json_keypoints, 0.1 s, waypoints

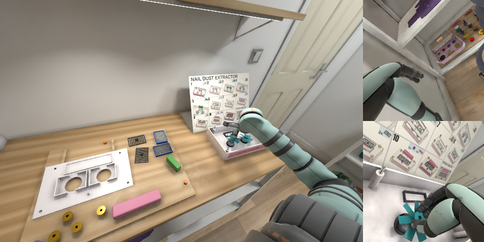R 354 -586 868, 0 0 -100, 49 -87 0, 13, tips 13 25 104, 17 51 105, 3 51 105. L 70 331 469, 0 0 -100, -100 0 0, 81, tips 13 10 103, 18 -89 104, 3 -89 105. Base. Head -37 31. Camera 160 -55 1325, 58 -51 -63, -59 -80 11
{"right": {"points": [353.8, -586.4, 988.2, 346.1, -571.7, 868.2, 362.2, -600.5, 868.2], "thumb": [12.8, 25.5, 104.0], "index": [17.0, 51.1, 105.1], "middle": [2.7, 51.1, 105.0]}, "left": {"points": [70.0, 330.6, 589.2, 19.4, 331.0, 469.4, 120.0, 330.9, 469.1], "thumb": [12.7, 10.3, 103.3], "index": [17.8, -89.0, 104.3], "middle": [3.4, -89.5, 105.3]}, "base": [0.0, 0.0, 0.000], "head": [-0.645, 0.542]}

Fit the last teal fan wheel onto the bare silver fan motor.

{"right": {"points": [353.8, -586.8, 977.9, 349.3, -577.4, 857.9, 359.7, -595.4, 858.0], "thumb": [14.1, 43.8, 97.6], "index": [16.9, 38.4, 100.5], "middle": [4.3, 44.3, 102.3]}, "left": {"points": [70.2, 331.9, 588.8, 19.8, 331.8, 468.8, 120.4, 331.7, 468.7]}, "base": [-0.1, 0.0, 0.000], "head": [-0.631, 0.548]}
